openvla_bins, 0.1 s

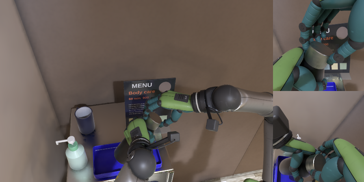R 60 92 682, -45 62 64, -84 -54 -6, 38, tips 16 25 124, 23 79 126, 4 77 126, -13 72 122, -27 71 109. L 43 139 742, 34 26 90, 46 79 -41, 35, tips 17 -23 123, 20 -73 124, 4 -73 123, -11 -77 121, -28 -83 109. Camera 771, -1 -76 -65

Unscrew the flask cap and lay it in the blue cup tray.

130 129 127 140 113 113 64 127 127 128 128 128 128 128 128 128 128 128 128 128 128 128 129 129 126 118 140 140 53 128 128 128 128 128 128 128 128 128 128 127 129 128 128 128
